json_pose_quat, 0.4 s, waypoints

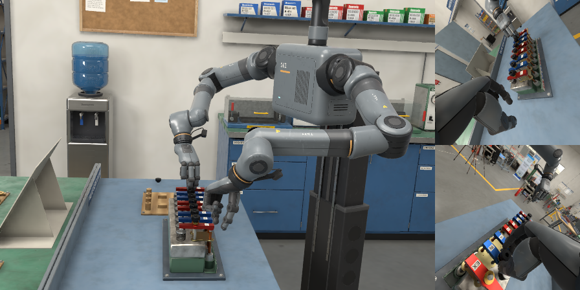R 432 -126 180, 1 0 -100, 14 99 0, 25, tips 17 26 123, 25 68 125, 6 67 124, -13 41 66. L 538 299 217, 17 4 -98, -25 97 0, 13, tips 16 -26 123, 25 -67 125, 6 -43 74, -13 -40 67. Base. Camera 1128 1417 719, -44 -87 -23, -89 45 5
{"right": {"position": [0.432, -0.126, 0.180], "rotation": [0.005, 0.072, 0.997, 0.000], "gripper": 0.025, "thumb": [0.017, 0.026, 0.123], "index": [0.025, 0.068, 0.125], "middle": [0.006, 0.067, 0.124], "ring": [-0.013, 0.041, 0.066]}, "left": {"position": [0.538, 0.299, 0.217], "rotation": [0.088, -0.126, 0.988, 0.011], "gripper": 0.013, "thumb": [0.016, -0.026, 0.123], "index": [0.025, -0.067, 0.125], "middle": [0.006, -0.043, 0.074], "ring": [-0.013, -0.040, 0.067]}, "base": [0.000, 0.000, 0.000]}

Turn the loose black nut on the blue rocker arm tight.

{"right": {"position": [0.433, -0.124, 0.180], "rotation": [0.004, 0.085, 0.996, -0.001], "gripper": 0.016, "thumb": [0.017, 0.031, 0.123], "index": [0.025, 0.066, 0.124], "middle": [0.006, 0.062, 0.125]}, "left": {"position": [0.539, 0.299, 0.217], "gripper": 0.012, "index": [0.025, -0.066, 0.125], "ring": [-0.013, -0.040, 0.066]}, "base": [0.000, 0.000, 0.001]}
